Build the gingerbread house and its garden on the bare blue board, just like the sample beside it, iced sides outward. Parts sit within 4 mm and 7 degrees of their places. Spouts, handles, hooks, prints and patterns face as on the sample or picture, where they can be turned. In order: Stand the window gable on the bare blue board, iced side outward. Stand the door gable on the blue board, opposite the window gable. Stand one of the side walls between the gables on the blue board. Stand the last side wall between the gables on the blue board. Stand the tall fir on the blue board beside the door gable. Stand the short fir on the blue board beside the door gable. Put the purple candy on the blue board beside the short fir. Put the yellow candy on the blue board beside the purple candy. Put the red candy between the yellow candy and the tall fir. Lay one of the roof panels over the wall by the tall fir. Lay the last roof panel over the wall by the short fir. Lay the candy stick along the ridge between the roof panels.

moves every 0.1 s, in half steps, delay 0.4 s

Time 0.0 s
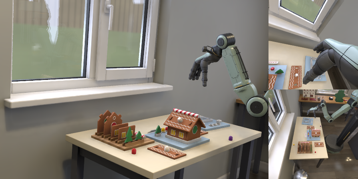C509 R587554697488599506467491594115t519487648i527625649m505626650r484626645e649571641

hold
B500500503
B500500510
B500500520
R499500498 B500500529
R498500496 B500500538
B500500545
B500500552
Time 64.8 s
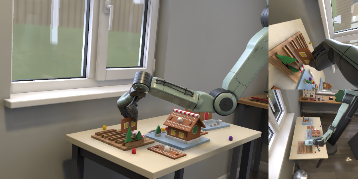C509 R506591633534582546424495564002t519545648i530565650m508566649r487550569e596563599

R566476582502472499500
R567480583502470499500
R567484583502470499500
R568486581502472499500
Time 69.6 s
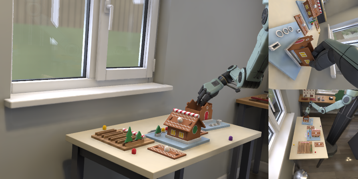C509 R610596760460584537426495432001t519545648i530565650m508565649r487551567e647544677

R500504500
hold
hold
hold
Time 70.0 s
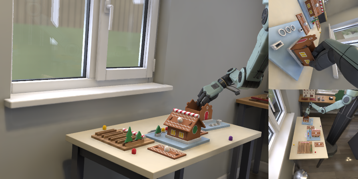C509 R610600761460584537426495432001t519545648i530565650m508565649r487551567e647543678

R502502499
R502504499
R500506500
R500508500
R499510498t502515495i499492497m499494498
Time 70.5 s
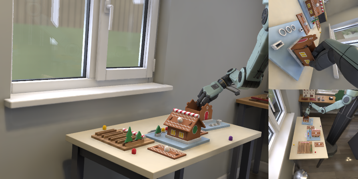C509 R610600761460584538426495432001t519545648i530565650m508565649r487551567e647543678

R499510498
R500510500
R500508500
R502510499
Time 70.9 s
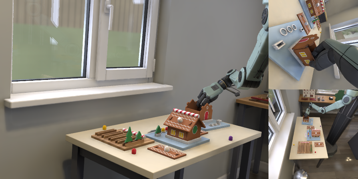C509 R610602761460583538426495432002t519545648i531565650m508566650r487551567e647543678

R502510499
R500506500
hold
hold
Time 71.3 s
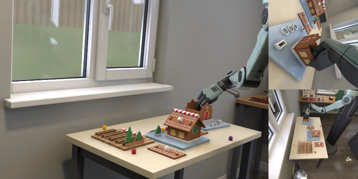C509 R610604760460584537426495433001t519545648i531565650m508566650r487551567e647543678

R500502500t501508498i499496499m500497499
Rt501500500i500499500m500499500
Rt500499500i500501500m500501500
hold
Rt500500499i500501500m500501500
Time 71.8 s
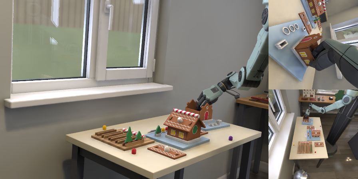C509 R610605760460583538426495433001t519545648i531565650m508566650r487551567e648543678

Rt500499500i500501500m500502500
Rt500495500i500506500m500506500r500500501
Rt500493500i499508499m500507499r500498506
Rt500495500r500499506
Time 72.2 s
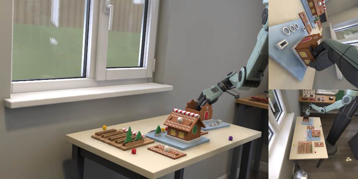C509 R610605761460584538426495433005t519543649i531567651m508567650r487551567e648543678

Rt500499500i500503500r500499507
R501492497t500502500r500499506
R505480496r500498505
R507466492t500501500r500499503
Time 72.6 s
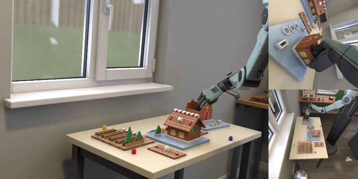C509 R610605761460584538426495433017t519537648i531573650m508573650r487550571e648543678

R508454489
R498448483498502501500r500500501
R481448469498504501500
R466450457500504500500
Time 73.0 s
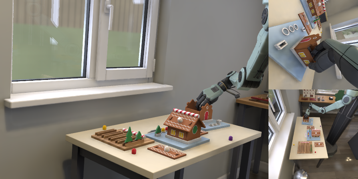C509 R610602760460584538426495433017t519538648i531575650m508574649r487548578e648544677

R454460446500506500500
R449468440498510501500
R442474435498514501500
R438478430497518499500
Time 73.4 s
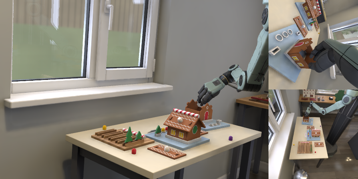C509 R609591755461584538425495434017t519538648i531575650m508574649r487548580e646551670

R432484424497522499500
R430488418498524501500
R428490415498526501500
R430492414498528501500
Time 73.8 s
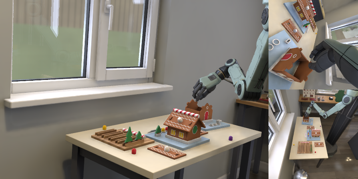C509 R598584742465584541419495441017t519538648i531575650m508574649r487548580e641561655

R430496414497528499500
R430500414496528500500
R431500416496528502500
R433502417498526501500
